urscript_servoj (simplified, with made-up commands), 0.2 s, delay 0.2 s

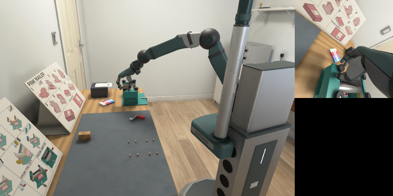R joints -47 22 92 25 -10, 480 463 117, 12 -2 -99, 58 82 5, 34, tips 15 22 125, 24 72 125, 6 71 125. Torso joints 470. Base. Camera -608 740 527, 86 -34 -39, -36 -93 1
servoj([-0.8187, 0.3888, 1.6097, 0.4400, -0.1711])
rq_move(165)
set_thumb([0.015, 0.022, 0.125])
set_index([0.024, 0.072, 0.125])
set_middle([0.006, 0.071, 0.125])
set_torso([0.470])
set_base([0.000, 0.000, 0.0000])

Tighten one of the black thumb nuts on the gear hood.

servoj([-0.8351, 0.3900, 1.6049, 0.4440, -0.4405])
set_thumb([0.015, 0.022, 0.124])
set_middle([0.006, 0.072, 0.126])
set_base([0.000, 0.000, -0.0001])
